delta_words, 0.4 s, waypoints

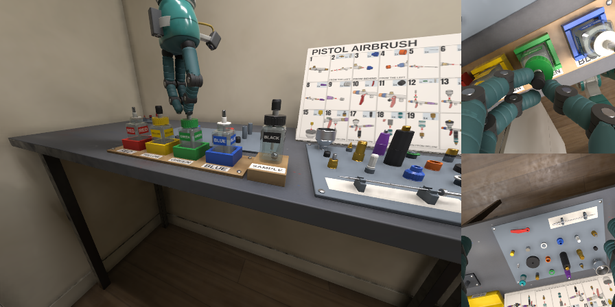R 245 -138 55, 0 100 0, -83 0 56, 126, tips 0 -75 146, 12 74 147, -12 74 147. L -85 14 303, -1 100 -1, 64 0 -77, 3, tips 0 12 145, 12 -12 147, -12 -4 146. Base. Head 34 20. Camera 121, 0 35 94, 100 0 0

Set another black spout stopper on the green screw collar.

R right 0 L up 1 open 4t500503500i500497500m500497500 B500500500
